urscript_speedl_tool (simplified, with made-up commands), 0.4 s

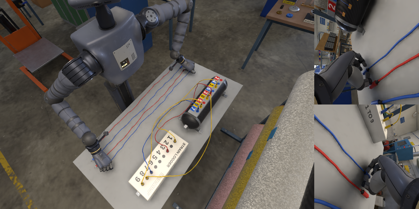R -383 979 168, -22 90 -36, 83 -2 -56, 1, tips 18 34 106, 18 57 108, 6 44 68, -10 41 60, -21 40 55. L 195 975 904, 26 91 33, -81 1 59, 10, tips 17 -29 107, 18 -64 108, 6 -43 70, -9 -40 63, -21 -39 57. Base. Camera 978, -6 85 52, 100 8 0

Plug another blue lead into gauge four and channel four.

right: speedl(in_tool([0.000, 0.000, 0.000, 0.00, 0.00, 0.00]), a=5)
right: rq_move(255)
right: set_thumb([0.000, 0.000, 0.000])
right: set_index([0.000, 0.000, 0.000])
right: set_middle([0.000, 0.000, 0.000])
right: set_ring([0.000, 0.000, 0.000])
right: set_little([0.000, 0.000, 0.000])
left: speedl(in_tool([-0.003, 0.000, -0.007, 0.00, 0.00, 0.00]), a=5)
left: rq_move(228)
left: set_thumb([0.000, 0.000, 0.000])
left: set_index([0.000, 0.000, 0.000])
left: set_middle([0.000, 0.000, 0.004])
left: set_ring([-0.001, 0.000, 0.007])
left: set_little([-0.002, 0.000, 0.005])
set_base([0.000, 0.000, 0.000])
